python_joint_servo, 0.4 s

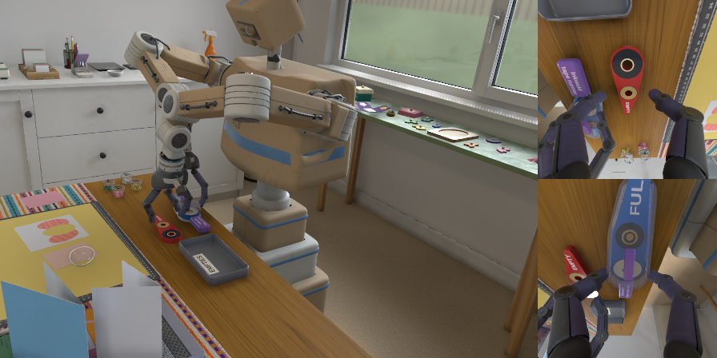R joints 114 3 -115 115 -41 1 22, 301 15 38, 0 35 -94, -100 1 0, 55, tips 0 -35 146, 0 36 146. L joints 112 12 -111 99 -60 15 -2, 393 79 53, 0 -17 -98, 100 -2 0, 62, tips 0 40 146, 0 -39 147. Torso joints 368. Base. Camera 825 1103 620, -55 -75 -38, -82 56 8
right.servo_j([1.991, 0.049, -2.014, 2.005, -0.708, 0.016, 0.388])
right.gripper.move(0.055)
right.move_thumb(0.000, -0.035, 0.146)
right.move_index(0.000, 0.036, 0.146)
left.servo_j([1.951, 0.207, -1.932, 1.721, -1.054, 0.263, -0.042])
left.gripper.move(0.062)
left.move_thumb(0.000, 0.040, 0.146)
left.move_index(0.000, -0.039, 0.147)
torso.move(0.368)
base.move(0.000, 0.000, 0.000)

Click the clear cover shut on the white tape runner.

right.servo_j([1.990, -0.014, -2.015, 1.953, -0.742, 0.044, 0.414])
right.gripper.move(0.040)
right.move_thumb(0.000, -0.001, 0.134)
right.move_index(0.000, -0.012, 0.126)
